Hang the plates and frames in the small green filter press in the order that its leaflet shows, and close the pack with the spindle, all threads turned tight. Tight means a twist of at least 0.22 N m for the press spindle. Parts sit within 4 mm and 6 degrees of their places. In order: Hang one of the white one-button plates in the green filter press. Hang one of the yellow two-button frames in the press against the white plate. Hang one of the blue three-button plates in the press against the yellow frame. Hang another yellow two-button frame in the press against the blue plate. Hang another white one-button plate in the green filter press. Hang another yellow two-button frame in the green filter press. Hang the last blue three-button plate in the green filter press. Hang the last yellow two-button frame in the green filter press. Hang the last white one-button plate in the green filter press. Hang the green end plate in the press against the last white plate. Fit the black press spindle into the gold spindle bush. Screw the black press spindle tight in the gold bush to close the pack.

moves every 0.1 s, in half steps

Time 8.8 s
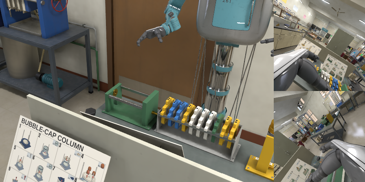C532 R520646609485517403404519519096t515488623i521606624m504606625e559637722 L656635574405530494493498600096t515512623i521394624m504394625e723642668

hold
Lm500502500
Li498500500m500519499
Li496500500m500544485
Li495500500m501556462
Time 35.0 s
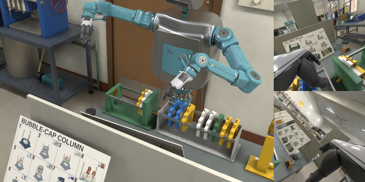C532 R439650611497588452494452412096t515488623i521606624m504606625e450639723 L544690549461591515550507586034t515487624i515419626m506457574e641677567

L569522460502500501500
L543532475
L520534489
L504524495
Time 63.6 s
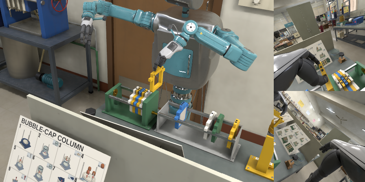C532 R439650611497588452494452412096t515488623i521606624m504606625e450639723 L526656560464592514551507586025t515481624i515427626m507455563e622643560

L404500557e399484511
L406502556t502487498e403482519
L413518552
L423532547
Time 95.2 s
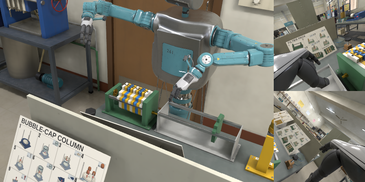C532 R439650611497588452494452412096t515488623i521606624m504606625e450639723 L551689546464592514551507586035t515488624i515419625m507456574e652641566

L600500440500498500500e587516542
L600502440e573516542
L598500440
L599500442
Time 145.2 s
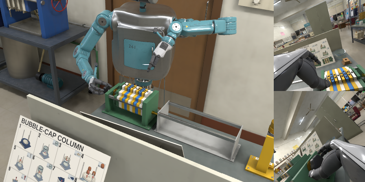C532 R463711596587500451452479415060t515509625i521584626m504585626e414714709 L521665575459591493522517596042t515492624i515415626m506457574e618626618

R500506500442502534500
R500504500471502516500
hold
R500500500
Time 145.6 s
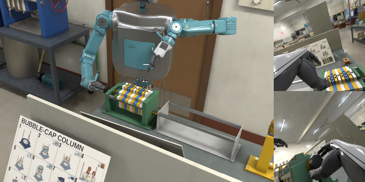C532 R463712596586500449457450425060t515509625i521584626m504585626e421719708 L521665575459591493522517596042t515492624i515415626m506457574e618626618

hold
Rt500504500i500496500m500495500
Rt500509500i500490500m500489500
R500500500501500498500t500511500i500489500m500488500
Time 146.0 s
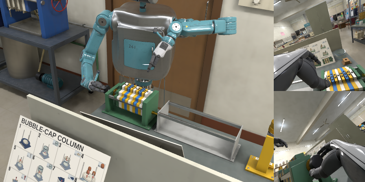C532 R463712596586500449456450425050t515513625i521578626m504578626e421719708 L521665575459591493522517596042t515492624i515415626m506457574e618626618

Rt500501500m500493500
R498500499503500499500t500503499i500501499m500502499
Rt501511498i499497499m500500499
R500500500512500492500t501520496i499493498m500498498
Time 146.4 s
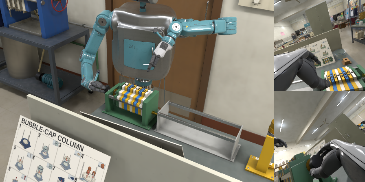C532 R463712596586500450456453424046t515515624i521576625m504576625e421718708 L521665575459591493522517596042t515492624i515415626m506457574e618626618

R500498500535500478500t501519497i499491499
R499498497560500463500t502521497i500487498m501492499
R498498495582500450500
R498498495596498443500
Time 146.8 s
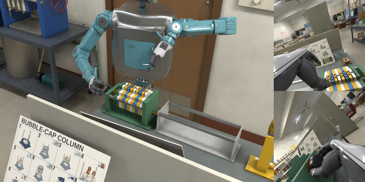C532 R463712596586499450450507414044t513515624i521574625m504575625e411712709 L521665576459591493522517596042t515492624i515415626m506457574e618626618

R499500497601498441500t504522496i499489498
R501500498601500441500t506523496i499490498e411406433
R500500500596500443500
R500502500592500448500
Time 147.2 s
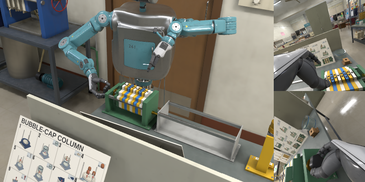C532 R463713596586499449469579446044t514515624i521575625m504575625e393694697 L521665575460591493522517596042t515492624i515415626m506457574e618626618

R499502497590498447500
R499502497590498447500
R499500497594500444500
R501500498599500442500
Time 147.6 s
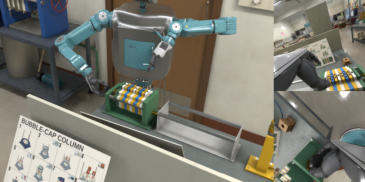C532 R463713596586500449501600501044t515515624i521575625m504575625e390687685 L521665576460591493522517596042t515492624i515415626m506457574e618626618

R501500498600498439500
R501500498600498439500
R501500498591500445500
R501498498575500456500
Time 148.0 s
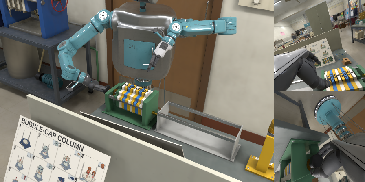C532 R463713596586500450540561569044t515516624i521575625m504575626e396690674 L521666575460591493522517596042t515492624i515415626m506457574e618626618

R501498498547500472500
R501500498518500488500
Rt502520496i500487497
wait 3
Rt501512498i499492499m500495499
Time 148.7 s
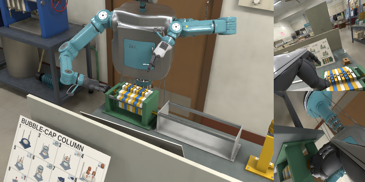C532 R463713596587500450544547577045t516516624i522576625m504575626e399691671 L521665575459591493522517596042t515492624i515415626m506457574e618626618

Rt500502500i500499500m500499500
Rt500499500i500501500m500501500
R499500497497500501500t500499500i500501500m500502500
Rt500498500i500502500m500502500
R500500500494500504500t500498500i500502500m500502500
R500500500474502515500t500494500i500507500m500508500
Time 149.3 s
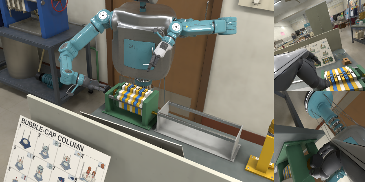C532 R463713596587500450544549575050t516513625i522579625m504578626e399691671 L521666575459591493522517596042t515492624i515415626m506457574e618626618

R500500500451500529500
R498500499426500545500t499497500i500504500m500505500
R498500499409500555500
R498498499401500558500
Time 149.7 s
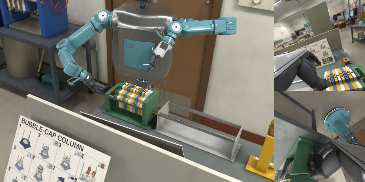C532 R463713596587500450522589539060t516509625i522584625m504585626e393689679 L521665575459591493522517596042t515492624i515415626m506457574e618626618

R498498499400502560500e470484555
R498498499404502557500
R500498500410500553500
R504496502410500553500e524554560
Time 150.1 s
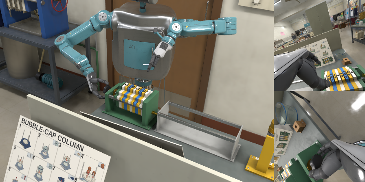C532 R463713595587500450482594470060t515509625i522584625m504585626e389687689 L521665575459591493522517596042t515492624i515415626m506457574e618626618

R502498501405500555500e548582571
R497500501402502556500
R496502498401504558500
R498504499399504559500
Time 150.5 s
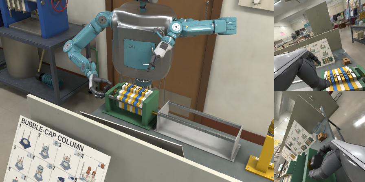C532 R463711596587500451454537419060t515509625i522584625m504585626e400704703 L521665575459591493522517596042t515492624i515415626m506457574e618626618

R499504502399504559500
R499506502410502553500
R499508502424502546500
R500508500448502530500
